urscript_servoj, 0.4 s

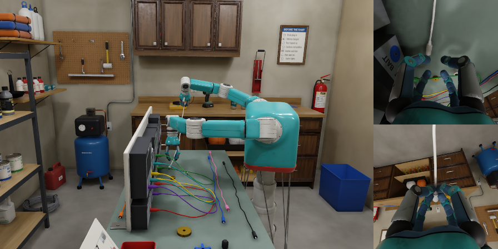R joints 93 63 -75 65 65 -102 56, 588 -504 278, 14 -56 -82, 72 -51 48, 10, tips 0 -9 122, 9 0 123, 0 15 123, -15 0 123. L joints 88 19 -77 60 86 -96 119, 524 73 66, -6 18 -98, -48 -87 -13, 32, tips 0 22 123, 23 0 123, 0 -23 123, -23 0 123. Torso joints 446. Base. Camera 137 1499 626, 20 -95 -24, -98 -21 2
servoj([1.6304, 1.1044, -1.3072, 1.1374, 1.1304, -1.7883, 0.9839]) # right
rq_move(235) # right
set_thumb([0.000, -0.009, 0.122]) # right
set_index([0.009, 0.000, 0.123]) # right
set_middle([0.000, 0.015, 0.123]) # right
set_ring([-0.015, 0.000, 0.123]) # right
servoj([1.5285, 0.3294, -1.3402, 1.0457, 1.5088, -1.6680, 2.0840]) # left
rq_move(191) # left
set_thumb([0.000, 0.022, 0.123]) # left
set_index([0.023, 0.000, 0.123]) # left
set_middle([0.000, -0.023, 0.123]) # left
set_ring([-0.023, 0.000, 0.123]) # left
set_torso([0.446])
set_base([0.000, 0.000, 0.0000])

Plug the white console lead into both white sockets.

servoj([1.6291, 1.1090, -1.3058, 1.1415, 1.1302, -1.7918, 0.9891]) # right
rq_move(255) # right
set_thumb([0.000, 0.002, 0.116]) # right
set_index([-0.008, 0.000, 0.111]) # right
set_middle([0.000, -0.004, 0.113]) # right
set_ring([0.005, 0.000, 0.112]) # right
servoj([1.5260, 0.3196, -1.3421, 1.0225, 1.5068, -1.6653, 2.0760]) # left
set_base([0.000, 0.000, -0.0001])
